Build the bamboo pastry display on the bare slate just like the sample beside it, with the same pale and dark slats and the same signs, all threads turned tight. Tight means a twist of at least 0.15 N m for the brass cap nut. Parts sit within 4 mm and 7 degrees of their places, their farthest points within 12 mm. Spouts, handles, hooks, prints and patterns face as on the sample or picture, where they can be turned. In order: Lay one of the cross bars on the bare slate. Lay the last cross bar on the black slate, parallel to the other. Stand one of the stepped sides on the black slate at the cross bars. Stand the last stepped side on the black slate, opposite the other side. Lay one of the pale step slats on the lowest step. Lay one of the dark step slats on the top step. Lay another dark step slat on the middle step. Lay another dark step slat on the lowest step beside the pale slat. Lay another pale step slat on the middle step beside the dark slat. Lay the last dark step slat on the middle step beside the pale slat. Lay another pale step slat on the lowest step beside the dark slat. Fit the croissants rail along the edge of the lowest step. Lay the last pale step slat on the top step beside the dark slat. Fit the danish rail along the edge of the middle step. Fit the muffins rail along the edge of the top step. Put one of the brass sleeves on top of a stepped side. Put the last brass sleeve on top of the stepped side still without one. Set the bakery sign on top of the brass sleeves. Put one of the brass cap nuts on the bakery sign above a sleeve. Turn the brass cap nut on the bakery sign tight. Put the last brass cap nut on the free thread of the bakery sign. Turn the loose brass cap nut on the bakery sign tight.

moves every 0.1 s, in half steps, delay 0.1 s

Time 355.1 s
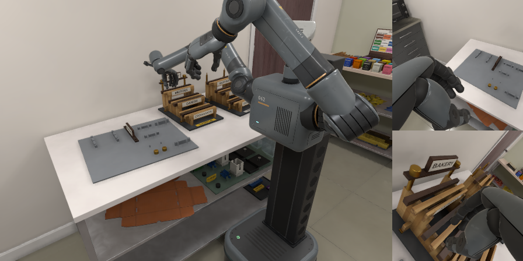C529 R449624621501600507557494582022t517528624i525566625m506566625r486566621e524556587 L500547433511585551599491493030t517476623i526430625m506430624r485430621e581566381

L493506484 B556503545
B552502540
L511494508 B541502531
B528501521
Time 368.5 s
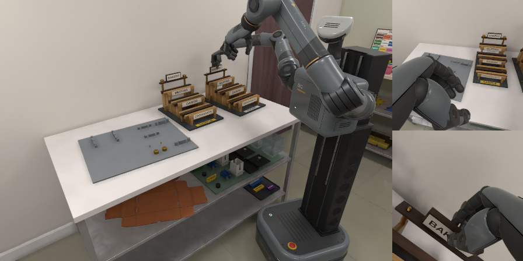C529 R530622716494600498431497573008t517534624i525559625m506558625r487556621e615565638 L536549495529585544591490459030t517476623i526430625m506430624r485430621e596566418

Rt500498500i500503500m500503500r500503500
Rt500494500i501506500m500506500r499507500
Rt500495500
Rt500497500i500502500
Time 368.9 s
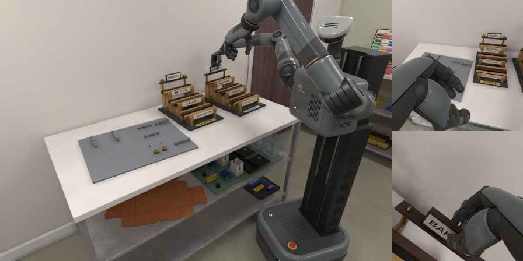C529 R530622716494600498431497573015t517531624i525563625m506562625r486561621e615565638 L536549495529585544591490459030t517476623i526430625m506430624r485430621e596566418

Rr500502500
R500494500
R500484500
R502476498
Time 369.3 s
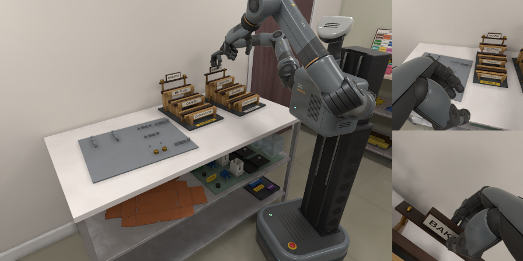C529 R530622716494600498431497573021t517528624i525565625m506565625r486565621e615565638 L536549495529585544591490459030t517476623i526430625m506430624r485430621e596566418

R502474498
R500480500
R500490500
hold
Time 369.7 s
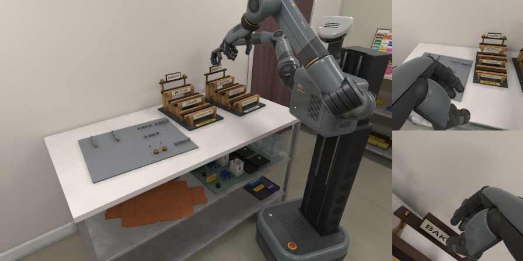C529 R530617716494600498431497573021t517528624i525565625m506565625r486565621e615565637 L536549495529585544591490459030t517476623i526430625m506430624r485430621e596566418

hold
hold
Ri500502500
Rt500493501i501510502m500505501r500498499
Rt499479502i502523502m500517502r501484488
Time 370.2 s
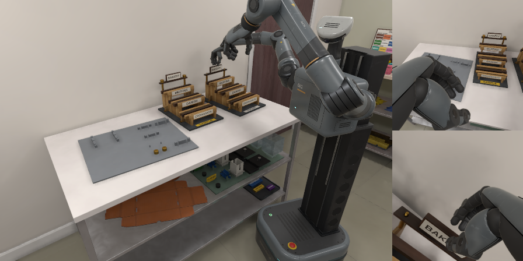C529 R530617716494600498431497573021t517528624i525566625m506565625r486565621e615565637 L536549495529585544591490459030t517476623i526430625m506430624r485430621e596566418

Rt500467500i503534500m500529502r502474468
Rt500467497i503531497m500531500r501479456
Rt501477496m500526497r500491461
Rt500489497m500515497r500500477
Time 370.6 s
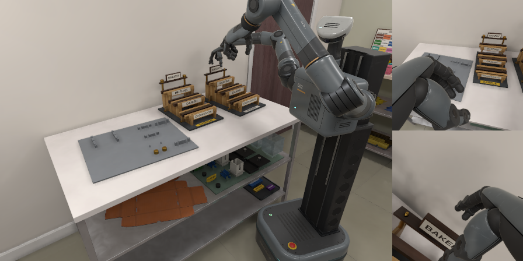C529 R530617716494600498431497573089t517494624i529602625m506597627r487539582e615565637 L536549495529585544591490459030t517476623i526430625m506430624r485430621e596566418

hold
hold
Rr500500499
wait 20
R497476493t500505501i500496501m500498500
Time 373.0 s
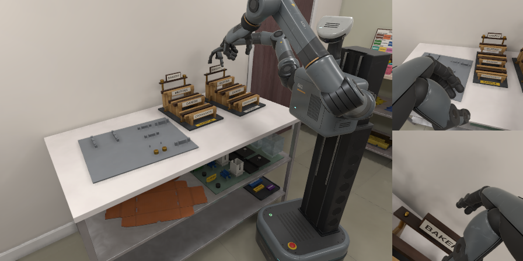C529 R530617716494600498431497573096t517487622i529606623m506607624r487540567e615565637 L536549495529585544591490459030t517476623i526430625m506430624r485430621e596566418

R490456478500498500500t500513502i499489501m500493500
R476456440500494500500t500518501i499485501m500487500
R461470402500490498500t500515501i499487500m500487500
R452494384500488498500t500512500i499488500m500487500
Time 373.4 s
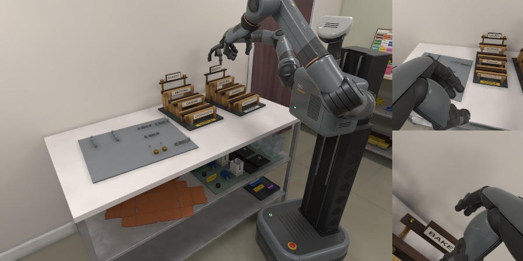C529 R527610710494600498430497571082t517499624i528595625m506600624r487540567e617563636 L536549495529585544591490459030t517476623i526430625m506430624r485430621e596566418

R449514379500488500500t500512500i499488500m500488500
R449528379500488500500t500515500i499488500m500488500
R449536379500488500500i499488500m500488500
R449536379500488500500t500503500i500495500m500488500
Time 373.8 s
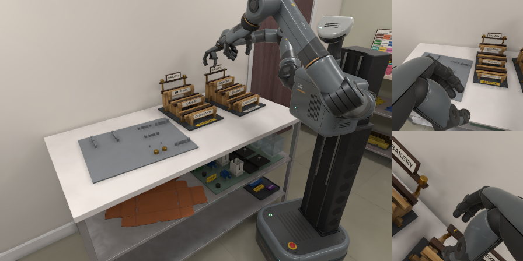C529 R517612685495600499424497565051t517515624i527580625m506584624r487540567e621558633 L536549495529585544591490459030t517476623i526430625m506430624r485430621e596566418

R449534379500488500500t500501500i500495500m500495500
R452536378498488500500t500502500m500495500
R451536380498488500500m500499500
R451536382500488500500t501511498i500494499m500495499r500500497
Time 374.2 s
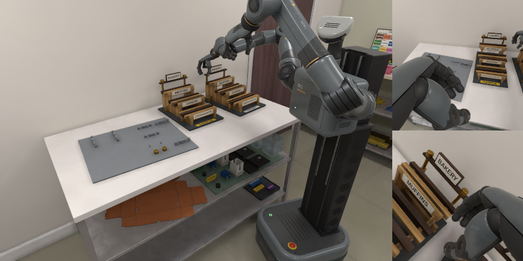C529 R506619659495600499419497558037t517520624i526573625m506574624r487540567e618557633 L536549495529585544591490459030t517476623i526430625m506430624r485430621e596566418

R451534382500488500500t500502500i500499500m500499500r500500499
R451534380500488500500t500498500i500501500r500500501
R451534382500488500500r500500502
R453534382500488500500r500500501
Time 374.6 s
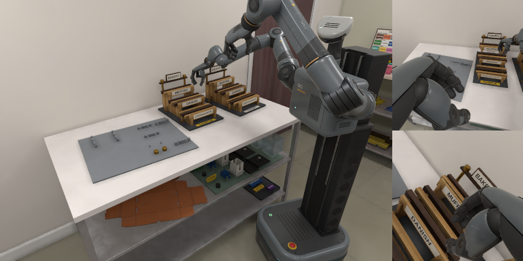C529 R495627633496600500414497551030t517525623i526570624m506571624r487540566e608562636 L536549495529585544591490459030t517476623i526430625m506430624r485430621e596566418

R453534382500488500500t500499500
R450534384500488500500
R451534382500488500500
R451534382500490500500e408578479
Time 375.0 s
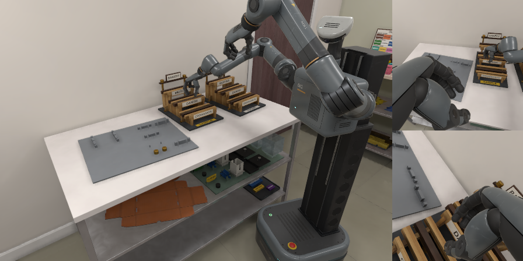C529 R485634608497600500410497543034t517522623i526572625m506572624r487540567e591576638 L536549495529585544591490459030t517476623i526430625m506430624r485430621e596566418

R451534382500490500500e407576465
R451534380500488500500e412572453
R453536382500488500500
R451536380500488500500
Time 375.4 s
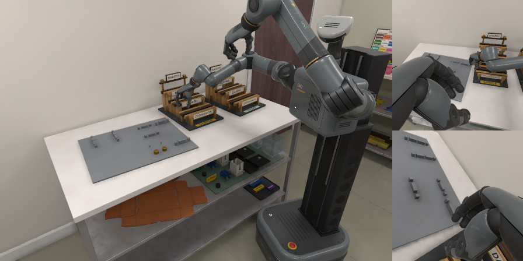C529 R474642582497600500406497535034t517522623i526572625m506572624r487540567e571593631 L536549495529585544591490459030t517476623i526430625m506430624r485430621e596566418

R451536382500488500500
R453536382502488500500
R453536382502488500500
R454540384500490502500e449528402
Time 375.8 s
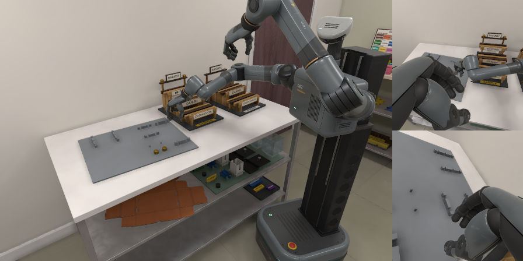C529 R463649556498600501404498527034t517522623i526572625m506572624r487540567e554605614 L536549495529585544591490459030t517476623i526430625m506430624r485430621e596566419

R455546391500490502500e461524402
R462550408500490500500e473524411
R470552427500492500500e483524423
R483548456500496502500e492518451
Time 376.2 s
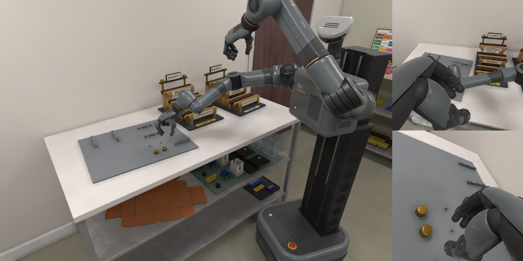C529 R455657535498600502402498520034t517522623i526572625m506572624r487540567e545610592 L536549495529585544591490459030t517476623i526430625m506430624r485430621e596566418

R490540480
R496524497
hold
hold
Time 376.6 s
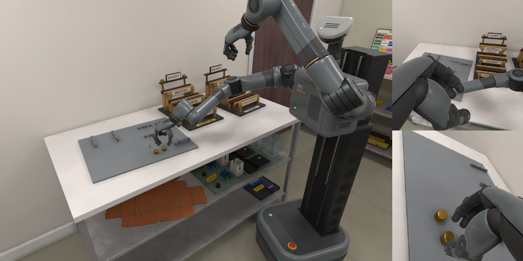C529 R451666526497600502402497517034t517522623i526572625m506572624r487540567e544614584 L536549495529585544591490459030t517476623i526430625m506430624r485430621e596566418

hold
R500510502
R499518504
R499522504
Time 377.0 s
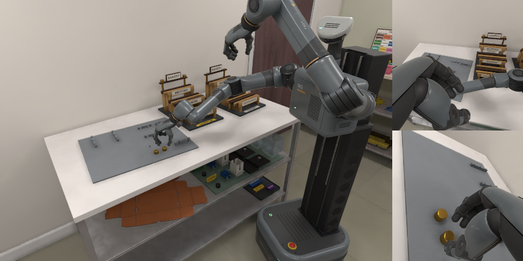C529 R451666527497600502402497517034t517522623i526572625m506572624r487540567e544614585 L536549495529585544591490459030t517476623i526430625m506430624r485430621e596566418

R500522502
R502522500
R502520500
hold
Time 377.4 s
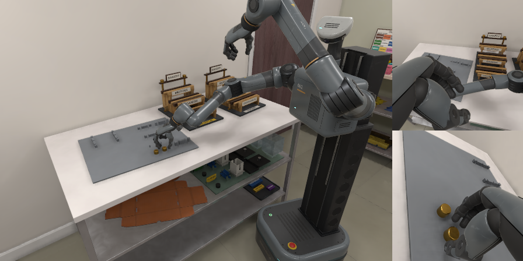C529 R451672527497600502402497517034t517522623i526572625m506572624r487540567e544616584 L536549495529585544591490459030t517476623i526430625m506430624r485430621e596566418

hold
hold
Rt500505500i500496500m500496500
hold
R500500500i500496500m500495500
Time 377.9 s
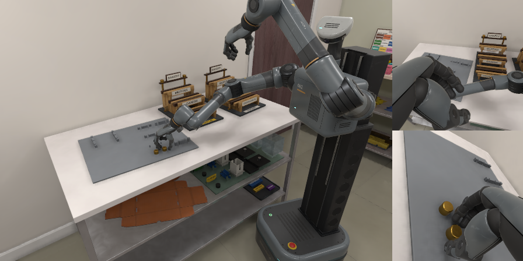C529 R451673527497600502402497517034t517522623i526572625m506572624r487540567e545617584 L536549495529585544591490459030t517476623i526430625m506430624r485430621e596566418

Rt500504500i500496500m500495500
Rt500503500i500496500m500496500
Rt500503500i500496500m500495500
Rt500503500i500495500m500495500
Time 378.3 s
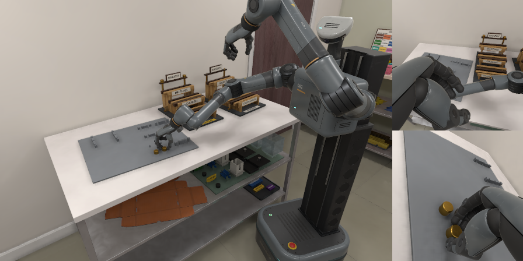C529 R451673527497600502402497517021t517528623i525566625m506565624r487540567e545617584 L536549495529585544591490459030t517476623i526430625m506430624r485430621e596566418

Rt500499500i500501500m500498500
Rt500505499i500498499m500499499r500500499
Rt501510497i500497498m500498498r500500497
Rt501512497i500495499m500497498
Rt501508498i500496499r500500497
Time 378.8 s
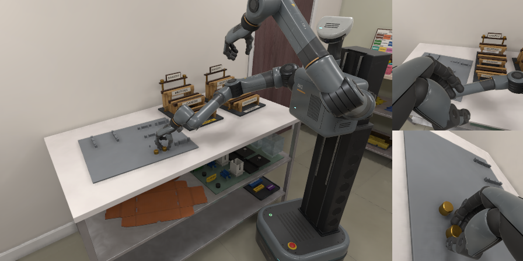C529 R451673527497600502402497517018t517530623i525564624m506563624r487540565e545617584 L536549495529585544591490459030t517476623i526430625m506430624r485430621e596566418

Ri500495499m500496499r500500497
Rt500508498r500500497
Rr500500497
Rr500500497
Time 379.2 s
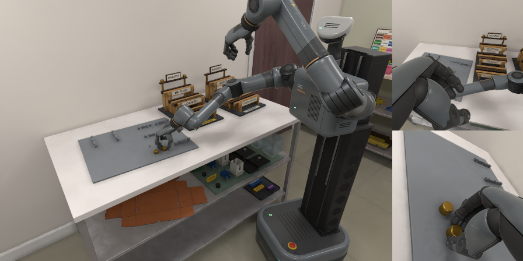C529 R451673527497600502402497517017t517530623i525564624m506563624r487540561e545617584 L536549495529585544591490459030t517476623i526430625m506430624r485430621e596566418

Rt501509498
R502488502i500495499r500501497
R502466509m500495498
R510446533500498500500t502510498i500494499
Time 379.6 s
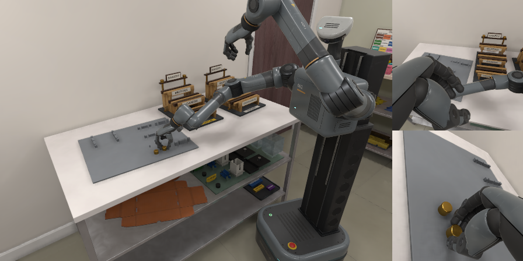C529 R451672528497600502402497517017t517530623i525564624m506563624r487541558e545617585 L536549495529585544591490459030t517476623i526430625m506430624r485430621e596566418

R525436568r500501499
R535438597t502511497m500495498e529464606
R538446612500498500500r500502499e541462610
R539456616i499493498e552462607
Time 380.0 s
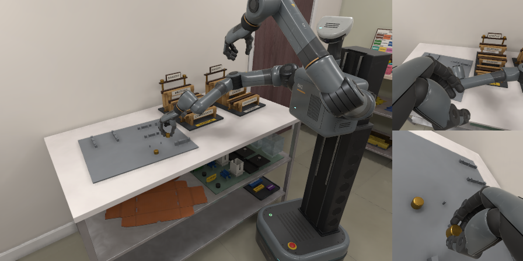C529 R457659543497600502401497516017t517530623i525564625m506563624r487542557e548611600 L536549495529585544591490459030t517476623i526430625m506430624r485430621e596566418

R541462617500498500500t501511497e559458600
R543464617
R543466619500498498500
R541464617
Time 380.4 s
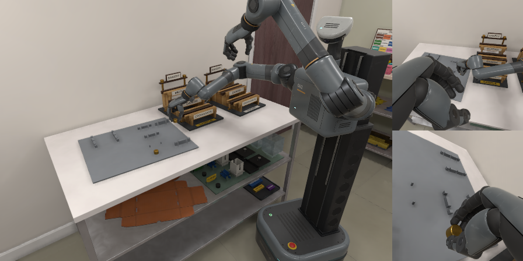C529 R466651568496600501401496515017t517530623i525564625m506563624r486543556e560602621 L536549495529585544591490459030t517476623i526430625m506430624r485430621e596566418

R541464617500498498500
R543464617
R543464617500498500500
R541464617500496500500
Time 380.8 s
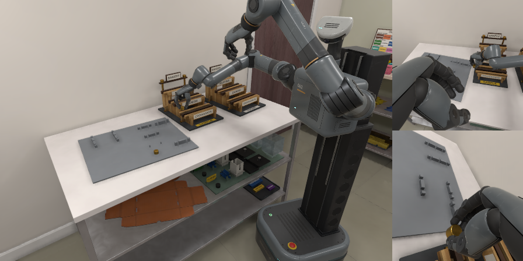C529 R475644593497600501401497514017t517530623i525564625m506563624r486543556e577589635 L536549495529585544591490459030t517476623i526430625m506430624r485430621e596566418

R541464617
R539464616
R539466616500498498500
R541466617
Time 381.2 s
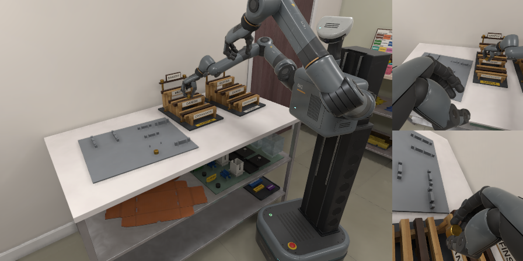C529 R484637619497600500401497512017t517530623i525564625m506563624r486543556e594573638 L536549495529585544591490459030t517476623i526430625m506430624r485430621e596566418

R541464619
R541464619
R541464619500498500500
R541466619
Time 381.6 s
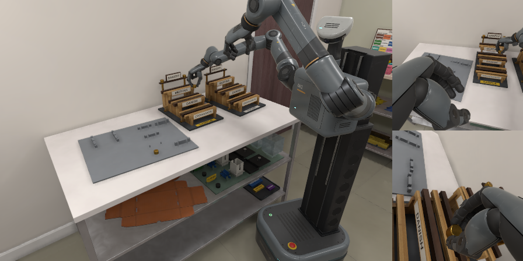C529 R492629644497600499401497511017t517530623i525564625m506563624r486543556e605564636 L536549495529585544591490459030t517476623i526430625m506430624r485430621e596566418

R541466619
R543466619
R543466617500498498500
R541470617
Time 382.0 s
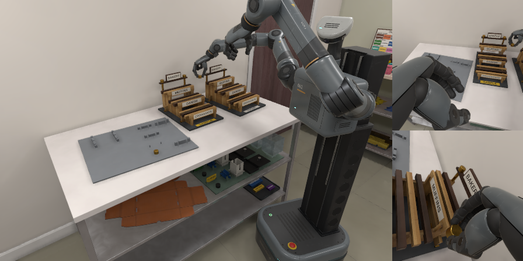C529 R501622669496600498401497510017t517530623i525564625m506563624r486543556e610563636 L536549495529585544591490459030t517476623i526430625m506430624r485430621e596566418

R541474617
R541484610502498498500
R537498597
R526512573500500498500
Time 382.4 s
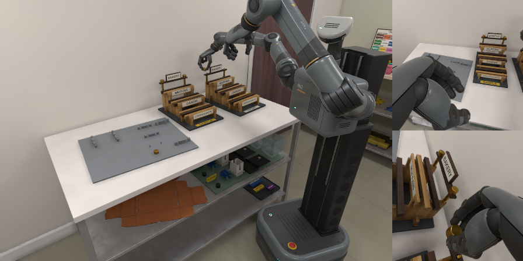C529 R510617693497600498400497508017t517530623i525564625m506563624r486543556e605568638 L536549495529585544591490459030t517476623i526430625m506430624r485430621e596566418

R516522542
R506520520
R505510507
hold
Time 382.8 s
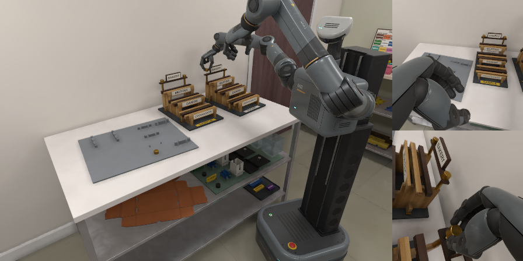C529 R513621701497600498400497508017t517530623i525564625m506563624r486543556e599572639 L536549495529585544591490459030t517476623i526430625m506430624r485430621e596566418

hold
hold
R498502500
R500506500
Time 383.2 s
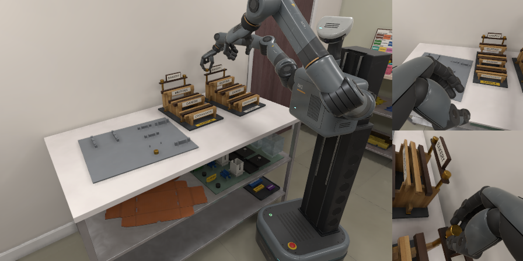C529 R513621701497600498400497508017t517530623i525564625m506563624r486543556e599572639 L536549495529585544591490459030t517476623i526430625m506430624r485430621e596566418

R500510500
R500510500
R500512500
R500512500
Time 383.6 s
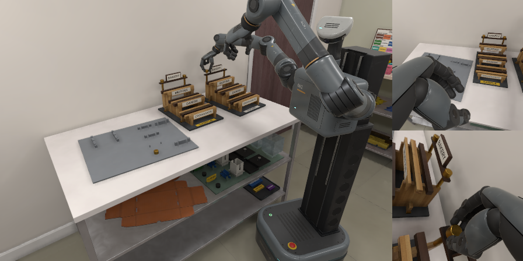C529 R513623701497600499400497508017t517530623i525564625m506563624r486543556e599572639 L536549495529585544591490459030t517476623i526430625m506430624r485430621e596566418

R500510500
R500508500
R502506498
hold
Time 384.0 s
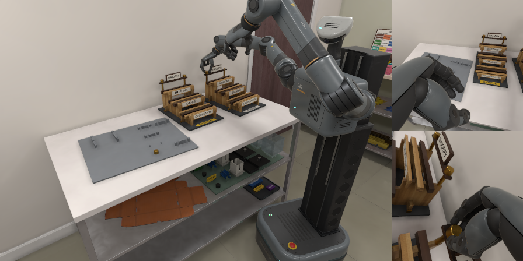C529 R513626702497600499400497508017t517530623i525564625m506563624r486543556e599573639 L536549495529585544591490459030t517476623i526430625m506430624r485430621e596566418

R500498500
hold
R500500498
hold
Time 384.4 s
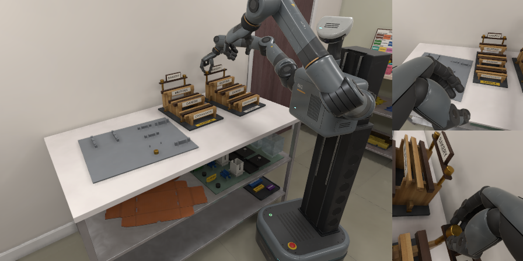C529 R513626702497600498400497508017t517530623i525564625m506563624r486543556e599573639 L536549495529585544591490459030t517476623i526430625m506430624r485430621e596566418

hold
hold
R502498498500532500500t501512496i499492497
R500498498500562500500t501513496m500494498
R501496496500574502500t501514496
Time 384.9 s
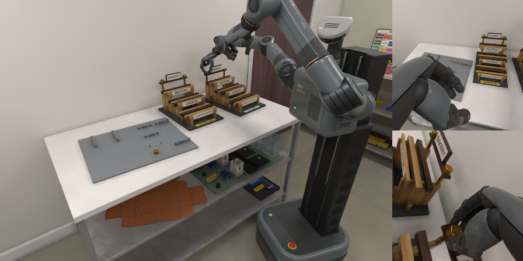C529 R513626702498600498402498517017t517530623i525564625m506563624r486543556e601571639 L536549495529585544591490459030t517476623i526430625m506430624r485430621e596566418

R499496496499576504500t502516495i499491497m500492497
R497496495499576504500t503517495i499490497
R497496493500576502500
R499496496500576502500
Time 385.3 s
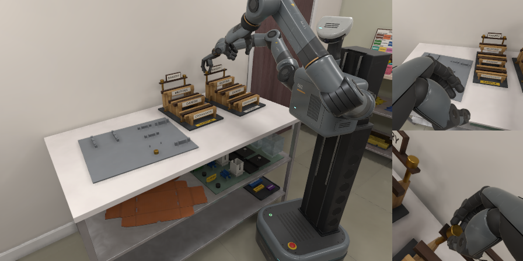C529 R513626702497600500426498567016t516531623i525564624m506563624r486543556e606563636 L536549495529585544591490459030t517476623i526430625m506430624r485430621e596566419

R498498498502572498500t502512497i499492498m500493498
R496498497509548484500t500504499i500497499m500498499
R494496499515516468500t500499500i500501500m500501500
R498498498511472476500t500499500m500501500
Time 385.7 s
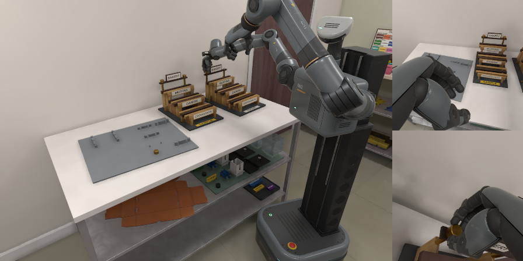C529 R513626702503600504465497594017t516531623i525564625m506564625r486543556e601564635 L536549495529585544591490459030t517476623i526430625m506430624r485430621e596566418

R502498498504432491500t500498500i500502500m500502500
R507496497500414498500t500498500i500503500m500502500
R506494499500414500500t500497500i500503500m500503500
R504498501500420502500t500498500
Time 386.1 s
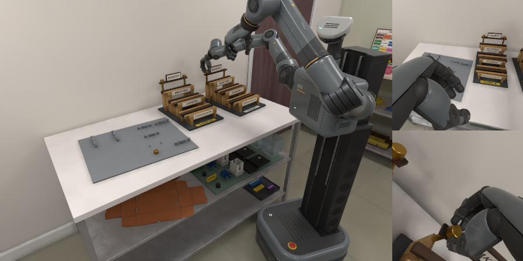C529 R513626701510599512431498573022t516528623i525567625m506566625r486543556e603562635 L536549495529585544591490459030t517476623i526430625m506430624r485430621e596566418

R504498503500426502500m500501499
R504500503500426500500i500499500r500499502
R504498501500424498500t501499500m500501500r500498506
R502500498500434500500t501504500i500496500m500496500r500497510
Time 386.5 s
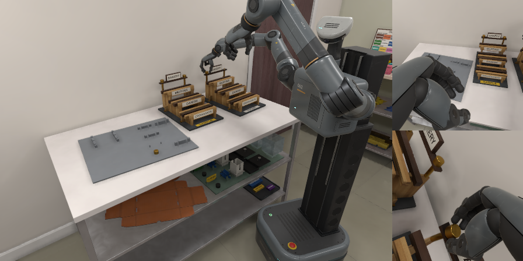C529 R513626702501599514403498524025t516526623i525569625m506568624r486543556e606565637 L536549495529585544591490459030t517476623i526430625m506430624r485430621e596566418

R500500498500466500500i500495500
R500500500500502500500m500495500
R500500500500540498500t500504499i500498499m500499499
R500500500500566498500t501514496i500494498m500495498r500500498
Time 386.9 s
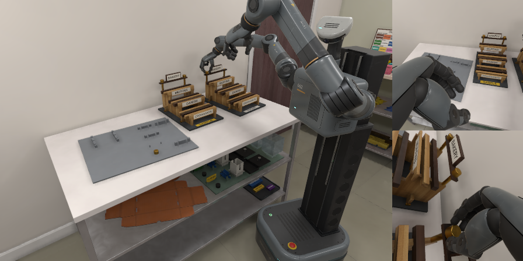C529 R513625701496599513400497497019t517529623i525565625m506565625r487540566e604569639 L536549495529585544591490459030t517476623i526430625m506430624r485430621e596566418

R496500497500574500500t503522493i499490497m500491496r500500497
R495500497502572502500t503519493m500491496
R495500497502574500500t503519494i499488497m500490496r500500497
R494500499500584500500t503517494i499489497m500491497r500500497
